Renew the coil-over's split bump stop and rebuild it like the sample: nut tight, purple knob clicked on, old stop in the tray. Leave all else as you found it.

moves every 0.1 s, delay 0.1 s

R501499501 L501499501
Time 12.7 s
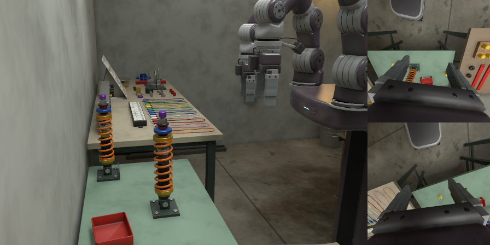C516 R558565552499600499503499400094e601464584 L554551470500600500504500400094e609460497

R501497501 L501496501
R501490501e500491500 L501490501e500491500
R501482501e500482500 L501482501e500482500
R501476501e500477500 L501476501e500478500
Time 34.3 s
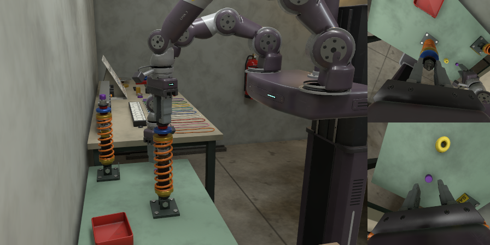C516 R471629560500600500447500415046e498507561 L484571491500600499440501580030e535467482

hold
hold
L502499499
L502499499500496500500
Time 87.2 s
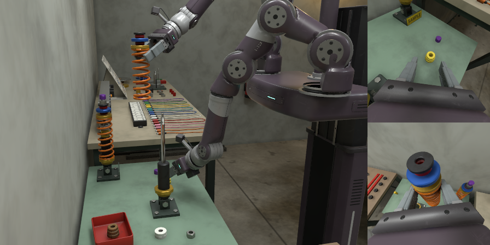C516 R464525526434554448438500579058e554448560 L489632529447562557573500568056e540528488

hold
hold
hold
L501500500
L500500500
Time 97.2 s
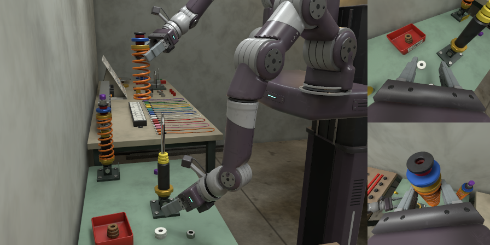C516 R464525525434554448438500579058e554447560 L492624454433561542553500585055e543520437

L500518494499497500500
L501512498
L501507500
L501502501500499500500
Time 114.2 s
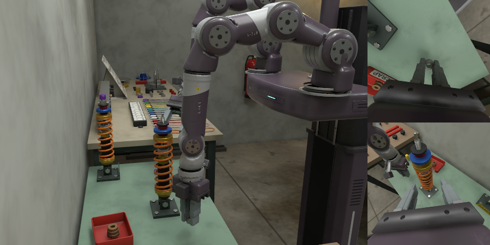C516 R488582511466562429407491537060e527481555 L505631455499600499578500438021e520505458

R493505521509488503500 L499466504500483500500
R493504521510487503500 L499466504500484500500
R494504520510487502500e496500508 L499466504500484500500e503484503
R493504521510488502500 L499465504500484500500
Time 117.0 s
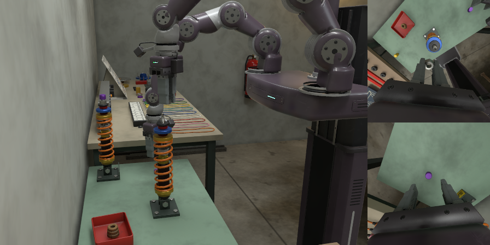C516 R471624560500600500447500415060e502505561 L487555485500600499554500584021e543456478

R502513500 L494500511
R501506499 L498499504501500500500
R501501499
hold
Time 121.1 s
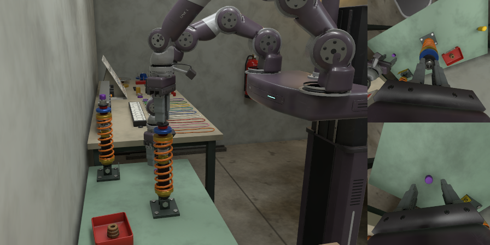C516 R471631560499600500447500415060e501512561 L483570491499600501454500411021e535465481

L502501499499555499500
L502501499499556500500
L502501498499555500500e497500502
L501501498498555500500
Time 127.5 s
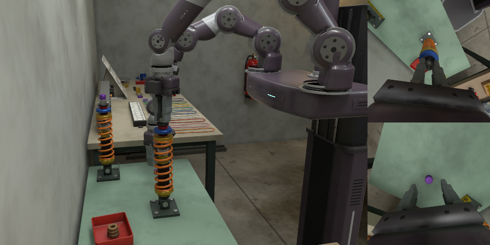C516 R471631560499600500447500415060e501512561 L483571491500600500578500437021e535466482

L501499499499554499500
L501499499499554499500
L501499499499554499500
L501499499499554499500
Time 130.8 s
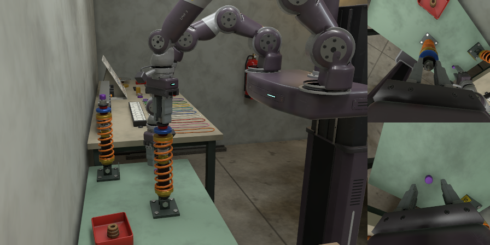C516 R471631560499600500447500415060e501512561 L483571491500600499425500566030e535466482

L501499499500446501500
L501499499500446501500
L502499499500446501500
L502499500500446501500
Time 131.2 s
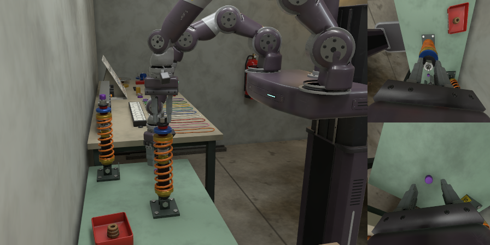C516 R471631560499600500447500415060e501512561 L483571491500600499400500491030e535466482

L501499500501446500500
L501499499501446500500
L501499499500446500500
L501499499500446501500
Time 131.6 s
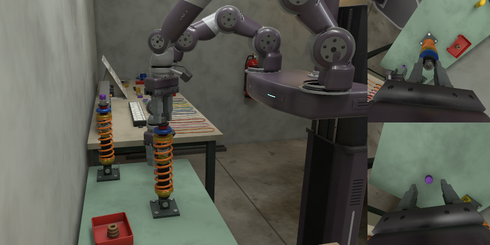C516 R471631560499600500447500415060e501512561 L483571491500600500438500422030e535466482

L501499500500446501500
L502499500500446501500
L502500499500446500500
L501500499501446500500
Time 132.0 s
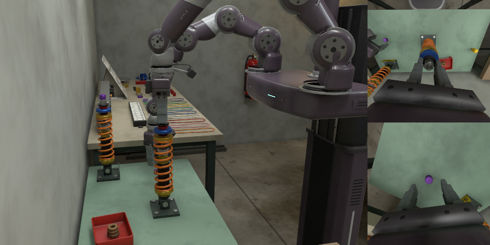C516 R471631560499600500447500415060e501512561 L483571491500600499513499401030e535466482

L501499499500446501500
L501499500500446501500
L501499500500446501500
L501499499500446501500
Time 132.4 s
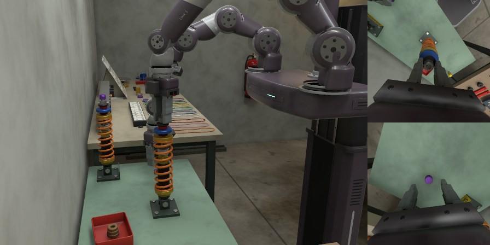C516 R471631560499600500447500415060e501512561 L483571491500600499581499441030e535466482

L501499499500446501500
L501499500500446501500
L501499500500446501500
L502499500501458501500
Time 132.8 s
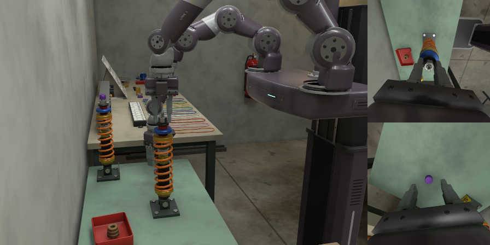C516 R471631560499600500447500415060e501512561 L483571491500600499599500517030e535466482

L501499499501479501500
L501499499500495500500
hold
L501499500500500500470
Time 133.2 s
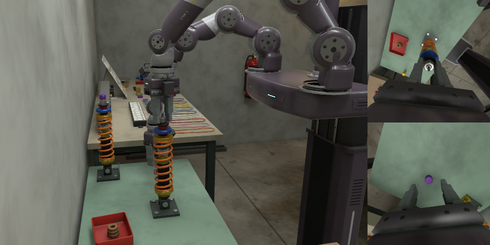C516 R471631560499600500447500415060e501512561 L483571491500600500585500553030e535466482

hold
hold
L501499499
L501499499500513500500
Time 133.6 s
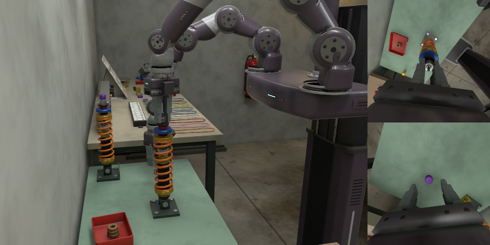C516 R471631560499600500447500415060e501512561 L483571491500600500585500553021e535466482

L501499499500534500500
L501499499500549500500
L501499499500553500500
L501499499500554500500
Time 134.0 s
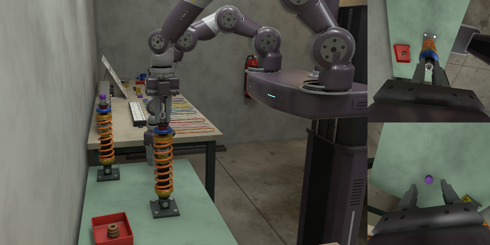C516 R471631560499600500447500415060e501512561 L483571491500600500599500513021e535466482

L501499499500554499500
L501499499499554499500
L501499499499554499500
L501499499500554499500
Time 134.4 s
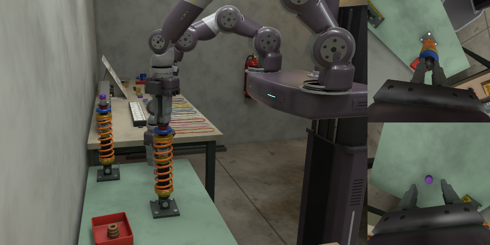C516 R471631560499600500447500415060e501512561 L484571491500600500578500438021e535466482

L501499499500554499500
L501499499499554499500
L501499499499554499500
L501499499499554499500
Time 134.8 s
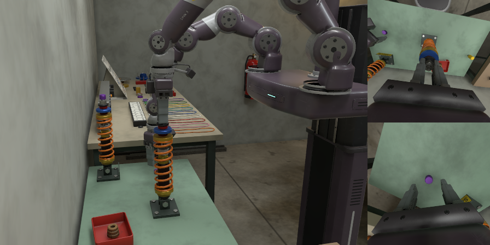C516 R471631560499600500447500415060e501512561 L484571491499600500509500400021e535466482

L501499499499554499500
L501499499499554499500
L501499499499554499500
L501499499499554500500
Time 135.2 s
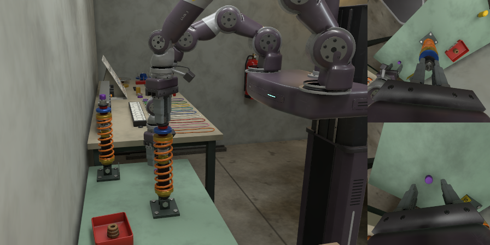C516 R471631560499600500447500415060e501512561 L484571491500600500435500424021e535466481

L501499499499555500500
L501499499499554500500
L501499499499554500500
L501499500499554500500
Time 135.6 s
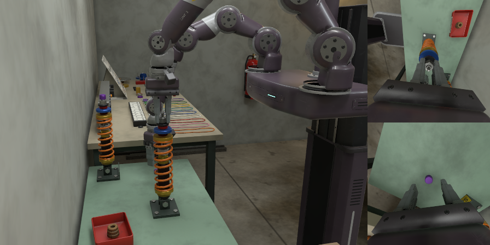C516 R471631560499600500447500415060e501512561 L483571491500600501400500495021e535466481

L501499500499554500500
L501499499499554500500
L501499499499554500500
L501499499499554500500
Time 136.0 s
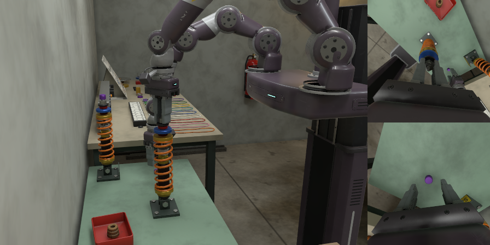C516 R471631560499600500447500415060e501512561 L483571491500600501427500568021e535467481

L501499499499555500500
L501499499499543500500
L501499499499521500500
hold
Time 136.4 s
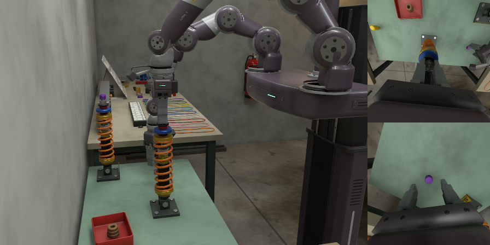C516 R471631560499600500447500415060e501512561 L483571491500600500493500600021e535467481

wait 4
L502499498
hold
hold
L502499498499500500510
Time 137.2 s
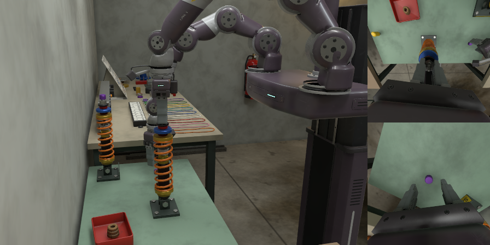C516 R471631560499600500447500415060e501512561 L483571491500600500497500600021e535467481

L502499498499500500509
hold
hold
L501499500500488501500
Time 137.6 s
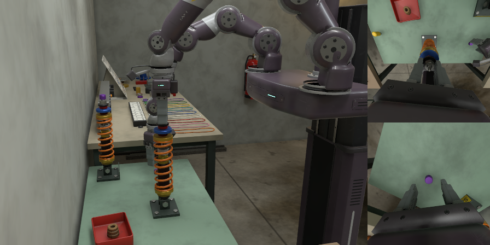C516 R471631560499600500447500415060e501512561 L484571490500600500497500600030e535467481

L501499500500466501500
L501499499500451500500
L501499499500447500500
L501499499500446501500
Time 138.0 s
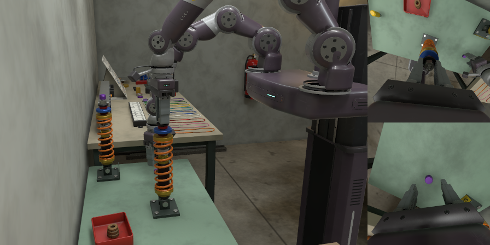C516 R471631560499600500447500415060e501512561 L484571490500600500456500590030e535467481

L501499500500446501500
L502500500500446500500
L502500499500446500500
L501499499500446500500
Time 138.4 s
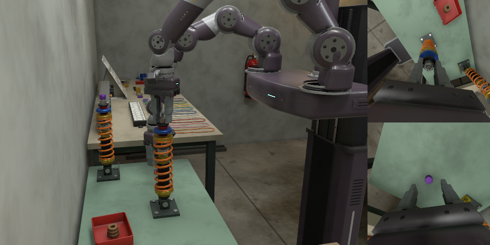C516 R471631560499600500447500415060e501512561 L483571491500600500405500531030e535467482

L501499499500446501500
L501499499500446501500
L502499500500446500500
L501499500500445500500
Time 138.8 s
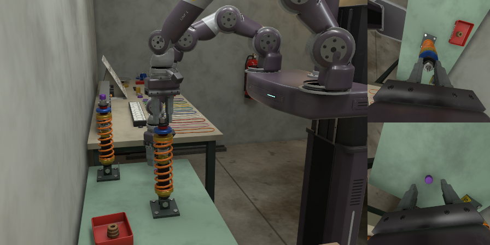C516 R471631560499600500447500415060e501512561 L483571490500600499412499453030e535467482

L501499500500446501500
L501499499500446501500
L501499499501446501500
L501499499501446501500
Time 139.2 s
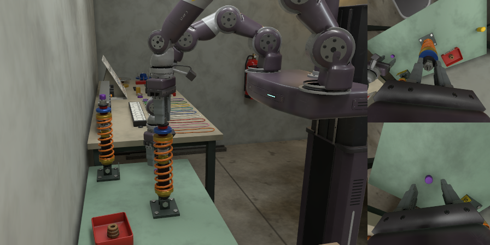C516 R471631560499600500447500415060e501512561 L483571490500600499473499404030e535467482

L502499499500446501500
L502499500500446500500
L501499500500446500500
L501499500500446501500
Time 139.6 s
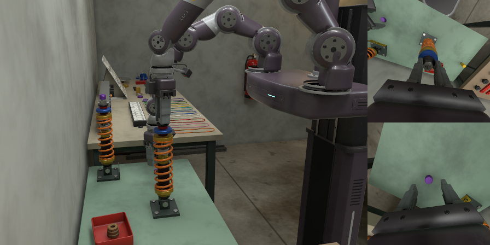C516 R471631560499600500447500415060e501512561 L484571490500600499551499414030e535467482

L501499499500446501500
L501499499501446501500
L501500499501446501500
L501500500500446501500
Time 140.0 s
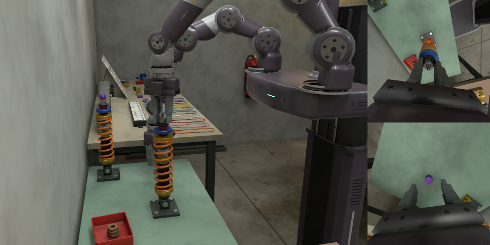C516 R471631560499600500447500415060e501512561 L483571490500600500597500477030e535467481

L501499500500446500500
L501499500500458500500
L501499499500479501500
hold
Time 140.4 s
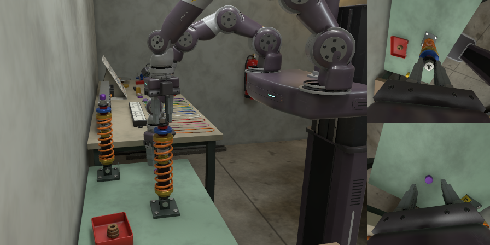C516 R471631560499600500447500415060e501512561 L483571491500600500587500549030e535467481

hold
L502499499500501500470
hold
hold
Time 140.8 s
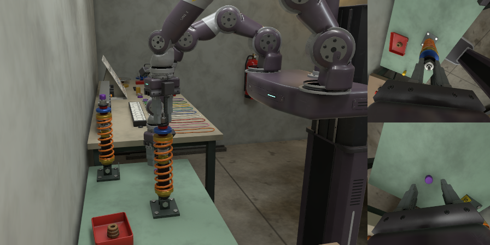C516 R471631560499600500447500415060e501512561 L484571491500600500585500553021e536467481

hold
L501499499500512500500
L501499499500533500500
L501499499500548500500
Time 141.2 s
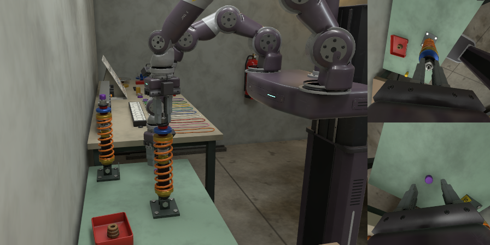C516 R471631560499600500447500415060e501512561 L484571491500600500591500541021e536467481

L501499499500554500500
L501499499500554499500
L501499499499554499500
L502499499499554500500
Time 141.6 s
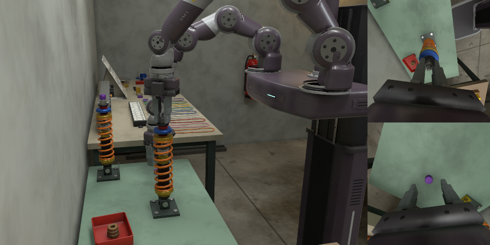C516 R471631560499600500447500415060e501512561 L483571491500600500593500464021e535467481

L502499499499554499500
L502499499499554499500
L502499499499554499500
L503499499499554499500
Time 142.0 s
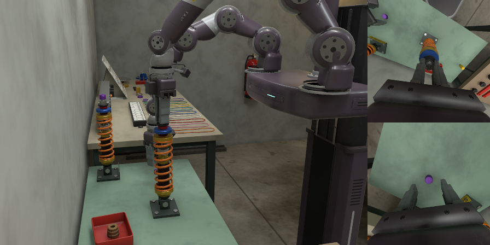C516 R471631560499600500447500415060e501512561 L483571491500600500538500408021e535467481

L503499498499554499500
L503499498499554499500
L503499498499554499500
L503499498499554499500
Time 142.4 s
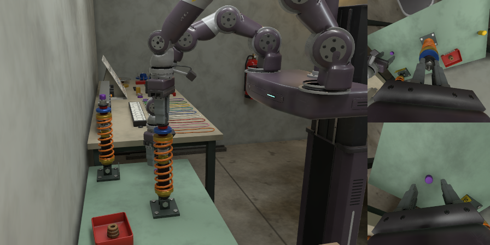C516 R471631560499600500447500415060e501512561 L483571491499600501460500408021e536467481

L502499497499554499500
L502499497498554500500
L502499497498554500500
L502499497498554500500
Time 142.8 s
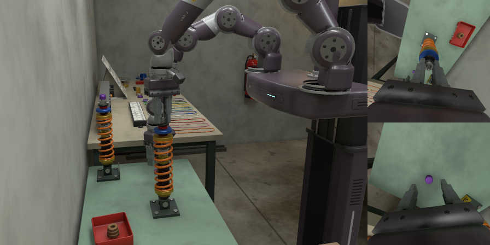C516 R471631560499600500447500415060e501512561 L483571491500600501406500465021e535467481

L502499497499554500500
L501499497499554500500
L501499497499554500500
L501499497499554500500
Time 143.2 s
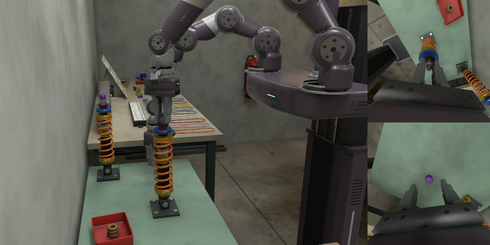C516 R471631560499600500447500415060e501512561 L484571491500600501410500543021e535467481

L501499497499554500500
L501499497499554500500
L500499497499554500500
L500499497499542500500
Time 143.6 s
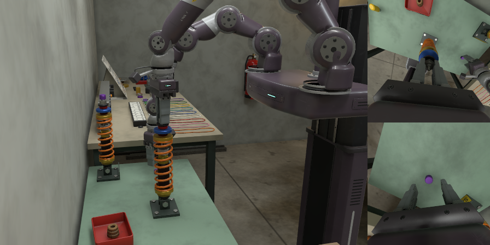C516 R471631560499600500447500415060e501512561 L484572491500600501469500595021e535467481

L500499498499521501500
hold
L500499498
hold
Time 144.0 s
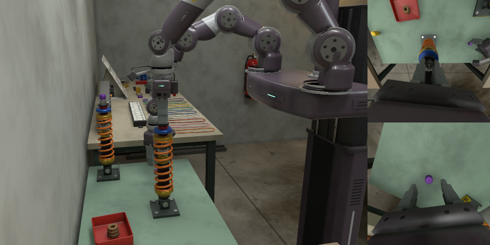C516 R471631560499600500447500415060e501512561 L484572491500600501497499600021e535467481

L500499498499499501510
L500499498499499501509
hold
hold
L502499500499488500500
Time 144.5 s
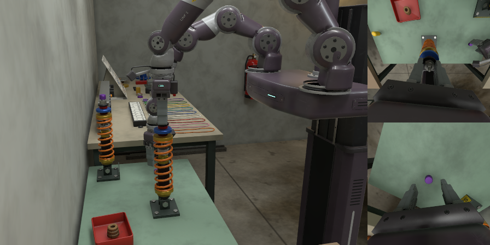C516 R471631560499600500447500415060e501512561 L483572490500600500497500600030e535467481

L502499500500467500500
L501499499500451501500
L501499499500446501500
L501499499500446500500
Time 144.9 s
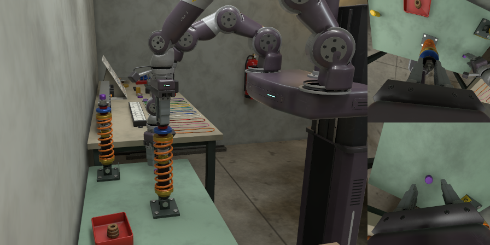C516 R471631560499600500447500415060e501512561 L484571490500600499456500590030e536467481

L501499499500446500500
L501499499500446501500
L501500500500446501500
L501499500500446501500
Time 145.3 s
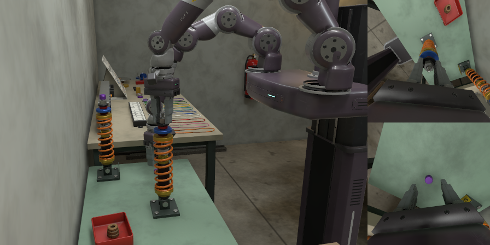C516 R471631560499600500447500415060e501512561 L483571490500600499405500531030e535467481

L501499500500446500500
L501499499501446500500
L501499499500446501500
L502499499500446501500
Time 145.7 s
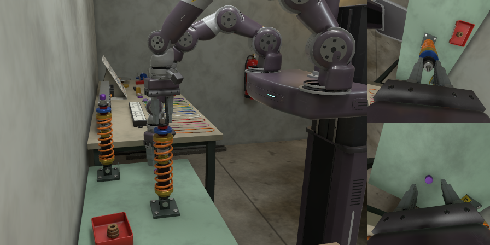C516 R471631560499600500447500415060e501512561 L483571490500600500412500453030e535467481

L502499500500446501500
L501499500500446500500
L501499500501446500500
R501502500500500500486 L501499499501446501500
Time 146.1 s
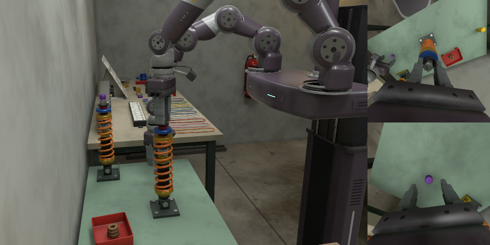C516 R471631560499600500447500415060e501512561 L484571491500600499473499404030e535467482

R501506499 L502500499500446501500
R501511499 L501499499500446501500
R502516499 L501499500500446501500
R501517499 L501499500500446500500
